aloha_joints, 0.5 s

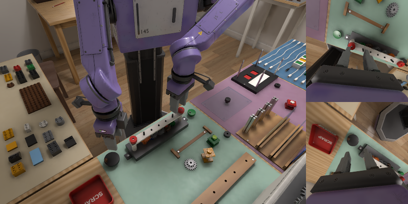R joints 145 -4 -5 108 22 -43 -63, 485 -265 920, 0 0 -100, -89 45 0, 41. L joints 124 5 54 103 -40 -65 -55, 412 -23 919, 0 0 -100, 51 -86 0, 40. Torso joints 743. Base. Camera 829 -254 1404, -67 22 -71, 31 95 0
[2.158, 0.087, 0.934, 1.797, -0.702, -1.132, -0.960, 0.43, 2.523, -0.072, -0.096, 1.884, 0.380, -0.755, -1.094, 0.43, 0.743, 0.000, 0.000, 0.000]

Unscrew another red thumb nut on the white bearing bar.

[1.958, 0.260, 1.104, 1.863, -0.913, -1.338, -1.946, 0.43, 2.527, -0.263, -0.099, 1.904, 0.651, -0.784, 0.142, 0.62, 0.743, 0.000, 0.000, 0.000]
